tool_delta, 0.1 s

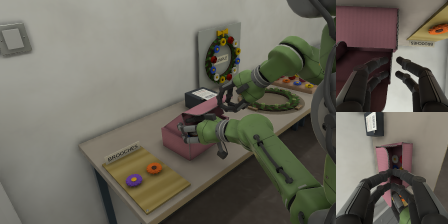R 160 338 706, -46 70 55, 45 72 -54, 0, tips 18 -4 146, 18 7 146, -18 3 146, -18 -9 146. L 28 402 673, -62 32 72, -75 2 -66, 16, tips 19 16 147, 18 -16 146, -18 -16 146, -18 16 147. Base. Camera 516, -4 45 89, 100 8 0

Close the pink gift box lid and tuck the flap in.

R500500500500500500500t500505497i500492496m500493497r500510496 L508527462500500500503t499503500i500497500m500497500r500503500 B500500500
